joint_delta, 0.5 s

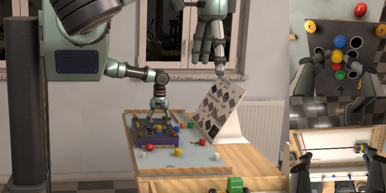R joints 28 98 125 -67 109 127, 330 -399 534, 0 0 -100, 0 100 0, 126, tips 0 -75 146, 12 74 147, -12 74 147. L joints -3 51 77 52 -78 -10, 387 564 86, 0 0 -100, -100 0 0, 26, tips 0 22 145, 12 -22 147, -12 -22 146. Torso joints 906. Base. Camera 101 -1175 649, 12 97 -23, 99 -12 2

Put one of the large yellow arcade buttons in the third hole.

R501498500499502500500 L505488489489503493485t500494498i500506499m500505499 B500500500
